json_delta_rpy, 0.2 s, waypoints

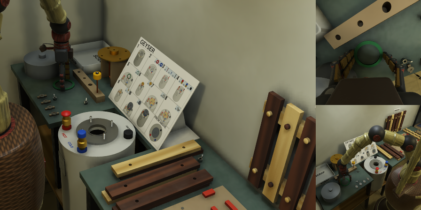R 402 481 15, 0 -1 -100, -34 -94 1, 95. Base. Camera 5 -1181 986, 40 75 -54, 90 -43 7

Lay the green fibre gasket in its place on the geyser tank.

{"arm": {"position": {"x": 5.0, "y": -13.4, "z": 20.0}, "rotation": {"roll": 0.3, "pitch": 0.1, "yaw": -0.5}, "grip": 0.69}, "base": {"forward": -0.8, "left": 0.6, "turn_left": 0.0}}
